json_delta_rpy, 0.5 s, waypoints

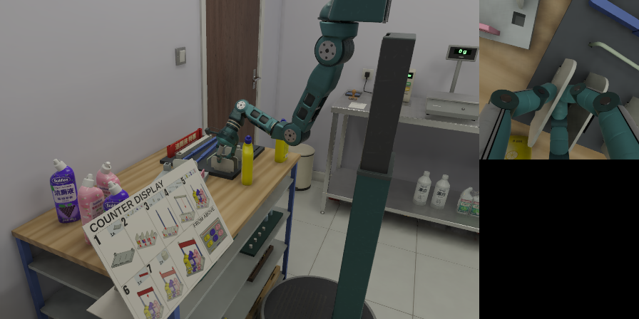R 515 -20 73, 31 0 -95, -1 -100 0, 0, tips 0 -11 152, 6 3 151, -6 3 151. Base. Camera -140 1268 718, 37 -84 -41, -91 -41 2

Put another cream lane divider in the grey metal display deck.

{"arm": {"position": {"x": 1.5, "y": 49.9, "z": 55.6}, "rotation": {"roll": -1.2, "pitch": 0.0, "yaw": 2.2}, "grip": 0.10, "thumb": {"thumb_x": 0.0, "thumb_y": 21.8, "thumb_z": -13.1}, "index": {"index_x": -21.0, "index_y": -15.0, "index_z": -17.0}, "middle": {"middle_x": 19.0, "middle_y": -14.0, "middle_z": -15.0}}, "base": {"forward": -0.1, "left": 0.0, "turn_left": 0.0}}
